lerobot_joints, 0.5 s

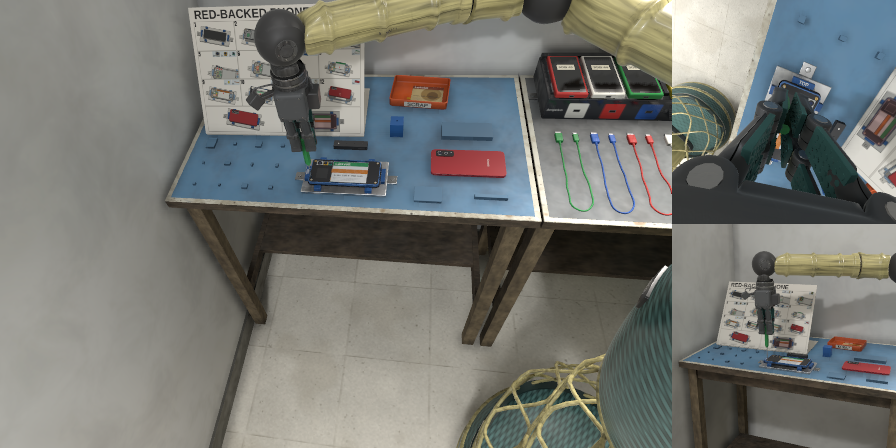R joints 90 21 92 82 90 92 21, 828 31 964, -1 -1 -100, 65 -76 0, 6. Torso joints 632. Base. Camera 271 425 1585, 46 -37 -81, -72 -69 -9
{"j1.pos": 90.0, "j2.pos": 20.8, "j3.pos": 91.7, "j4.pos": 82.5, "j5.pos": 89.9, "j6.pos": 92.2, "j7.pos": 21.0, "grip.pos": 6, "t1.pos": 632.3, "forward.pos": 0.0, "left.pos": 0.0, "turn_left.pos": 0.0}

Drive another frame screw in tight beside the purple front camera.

{"j1.pos": 90.5, "j2.pos": 20.8, "j3.pos": 91.1, "j4.pos": 82.5, "j5.pos": 90.2, "j6.pos": 91.8, "j7.pos": -38.6, "grip.pos": 0, "t1.pos": 632.5, "forward.pos": 0.0, "left.pos": 0.0, "turn_left.pos": 0.0}
